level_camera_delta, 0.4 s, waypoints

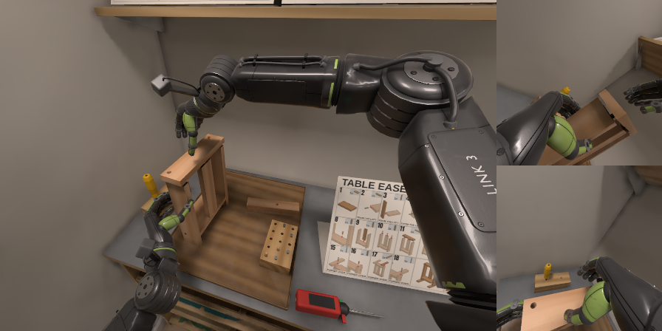R -165 277 460, -26 96 -5, -52 -9 85, 70, tips 15 4 124, 21 89 126, 3 89 125, -12 90 122, -27 92 108. L -189 410 376, 40 -1 91, 91 2 -40, 53, tips 15 -12 124, 20 -80 125, 4 -81 125, -12 -81 122, -27 -76 109. Base. Head -13 38. Camera 636, 0 61 79, 100 0 0

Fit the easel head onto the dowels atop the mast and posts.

R490496498488553518501t500499500i500501500m500500500l500500500 L500500500500500500485t505447480i500531492m500517496r501507499l500500500 B500500500
